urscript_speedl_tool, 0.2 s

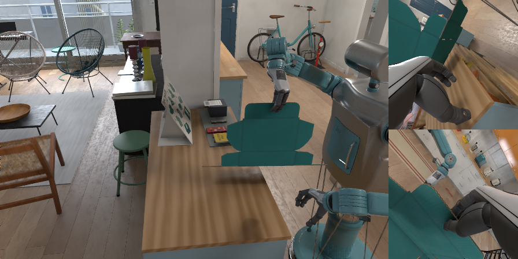R 287 466 950, -17 98 -2, 10 0 -99, 0, tips 16 41 124, 22 53 125, 4 52 126. L 364 747 706, -35 93 11, 4 13 -99, 62, tips 15 -8 124, 21 -85 125, 4 -85 125. Base. Camera 1737, -1 50 86, 100 2 0

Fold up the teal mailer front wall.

speedl(in_tool([0.000, 0.000, 0.000, 0.00, 0.00, 0.00]), a=5) # right
rq_move(255) # right
set_thumb([0.000, 0.000, 0.000]) # right
set_index([0.000, 0.000, 0.000]) # right
set_middle([0.000, 0.000, 0.000]) # right
speedl(in_tool([0.000, 0.000, 0.000, 0.00, 0.00, 0.00]), a=5) # left
rq_move(91) # left
set_thumb([0.000, 0.000, 0.000]) # left
set_index([0.000, 0.000, 0.000]) # left
set_middle([0.000, 0.000, 0.000]) # left
set_base([0.000, 0.005, 0.00])
